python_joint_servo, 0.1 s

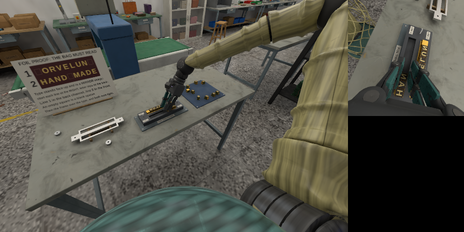R joints 138 43 29 114 -30 -46 -79, 648 -183 64, -10 49 -86, 98 19 0, 19. Torso joints 512. Base. Camera 126 -29 542, 65 -25 -72, -36 -93 0
arm.servo_j([2.408, 0.757, 0.501, 1.993, -0.521, -0.797, -1.371])
arm.gripper.move(0.019)
torso.move(0.512)
base.move(0.000, 0.000, 0.000)

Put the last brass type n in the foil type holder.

arm.servo_j([2.406, 0.756, 0.502, 1.991, -0.520, -0.797, -1.371])
arm.gripper.move(0.029)
